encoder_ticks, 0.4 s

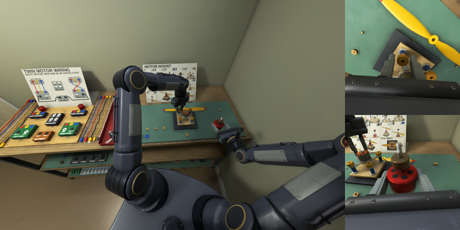R joints 19 42 11 130 -42 -53 -18, 504 -100 132, 78 57 -26, 59 -81 0, 57. L joints 1 48 12 78 -33 62 78, 563 166 98, 0 0 -100, 80 -60 0, 31. Torso joints 569. Base. Head 20 52. Camera 45 26 716, 58 21 -79, 35 -94 0
2268,2529,2169,3524,1573,1445,1847,57,2059,2596,2185,2935,1669,2751,2937,31,569,0,0,2048,2278,2636

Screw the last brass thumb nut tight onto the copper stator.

2268,2526,2170,3525,1572,1446,1848,47,1980,2586,2053,2939,1777,2717,3494,31,568,0,0,2048,2276,2635
